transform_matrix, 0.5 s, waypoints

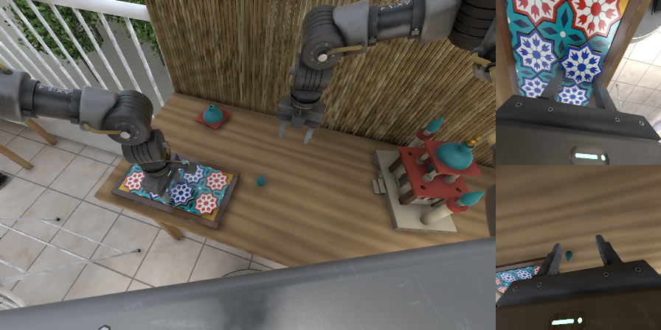R 521 -200 141, 0 0 -100, -44 -90 0, 63. L 441 171 50, 0 0 -100, -90 44 0, 54. Base. Head -8 57. Camera 119 -9 645, 53 -7 -84, -13 -99 0
right matrix: 0.897 -0.443 -0.004 0.521 -0.443 -0.897 0.004 -0.200 -0.005 -0.002 -1.000 0.141; gripper: 0.063
left matrix: -0.443 -0.897 -0.001 0.441 -0.897 0.443 -0.002 0.171 0.002 0.000 -1.000 0.050; gripper: 0.054
base: 0.000 0.000 0.000
head: -0.135 1.002

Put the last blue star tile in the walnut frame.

right matrix: 0.897 -0.443 -0.002 0.521 -0.443 -0.897 0.004 -0.200 -0.004 -0.003 -1.000 0.141
left matrix: -0.443 -0.896 -0.001 0.441 -0.896 0.443 -0.002 0.171 0.003 0.000 -1.000 0.038; gripper: 0.045
